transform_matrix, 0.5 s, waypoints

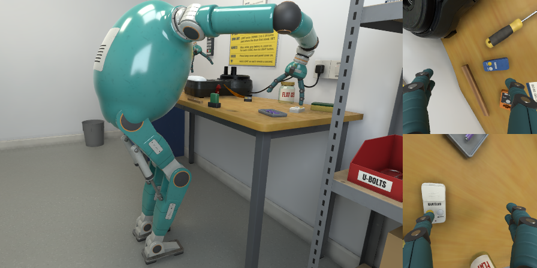R 486 -336 813, -15 26 -95, -46 83 30, 126, tips 0 -75 146, 12 74 146, -12 74 147. L 530 471 922, 41 -12 -90, -75 51 -41, 126, tips 0 75 145, 12 -74 147, -12 -74 147. Base. Camera -428 -1149 936, 50 83 -26, 86 -51 3
right matrix: -0.873 -0.464 -0.149 0.486 -0.487 0.833 0.263 -0.336 0.002 0.302 -0.953 0.813; gripper: 0.126; thumb: 0.000 -0.075 0.146; index: 0.012 0.074 0.146; middle: -0.012 0.074 0.147
left matrix: -0.512 -0.755 0.411 0.530 -0.851 0.513 -0.118 0.471 -0.122 -0.410 -0.904 0.922; gripper: 0.126; thumb: 0.000 0.075 0.145; index: 0.012 -0.074 0.147; middle: -0.012 -0.074 0.147
base: 0.000 0.000 0.000

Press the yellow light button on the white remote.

right matrix: -0.873 -0.463 -0.152 0.486 -0.487 0.831 0.267 -0.336 0.002 0.307 -0.952 0.830; thumb: 0.000 -0.076 0.145
left matrix: -0.511 -0.755 0.411 0.530 -0.851 0.512 -0.118 0.471 -0.122 -0.410 -0.904 0.922; thumb: 0.000 0.075 0.146
